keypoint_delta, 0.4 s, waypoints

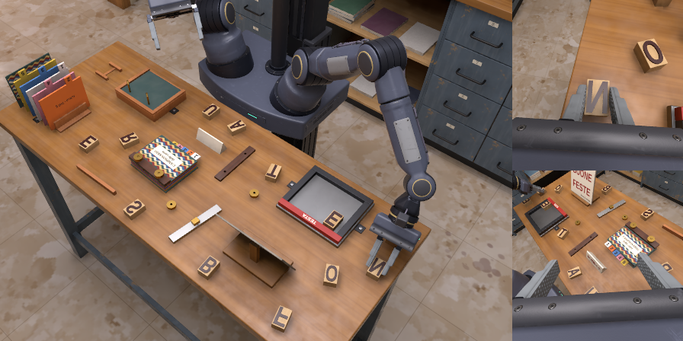R -209 849 1164, 24 63 -74, -97 10 -23, 110. L 303 1117 618, -39 72 -57, -82 0 57, 31. Base. Camera 1143, 0 77 64, 100 0 0

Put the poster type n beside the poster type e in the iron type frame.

R500500500 L497482503508501494494501504 B500500500
